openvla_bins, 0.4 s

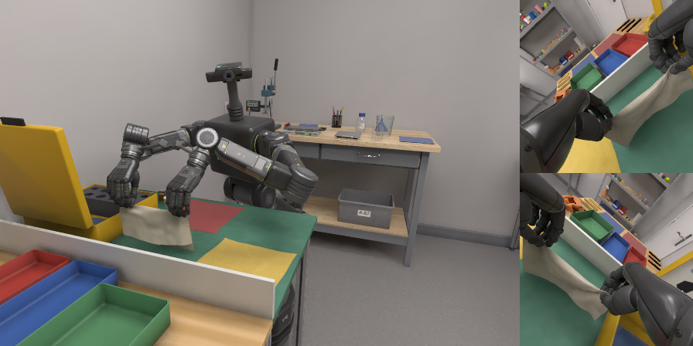R -396 92 1006, 5 97 24, -17 24 -95, 0, tips 16 45 121, 20 59 125, 4 58 125, -12 55 122, -28 56 109. L -237 111 954, -9 95 29, 46 -21 86, 0, tips 16 -45 122, 21 -58 125, 4 -57 123, -12 -54 122, -27 -56 109. Base. Camera 1307, 2 -96 -29

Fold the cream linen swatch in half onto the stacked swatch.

127 104 126 128 130 130 0 128 128 128 128 128 128 128 128 128 128 128 128 128 128 128 127 104 125 128 130 130 0 128 128 128 128 128 128 128 128 128 128 128 128 128 128 128 128 128 128
